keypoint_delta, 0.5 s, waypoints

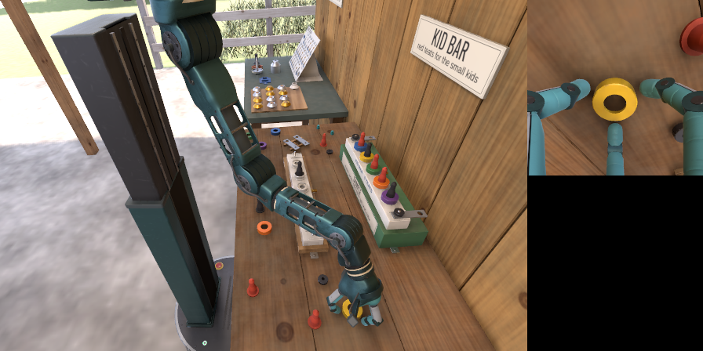R 193 727 331, 0 100 0, -57 0 82, 62, tips 0 -39 152, 34 19 152, -34 19 152. Base. Camera 747, -3 64 77, 100 5 0

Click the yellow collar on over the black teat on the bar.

R500504500492500513508500487t500508500i493496500m507496500 B499500500
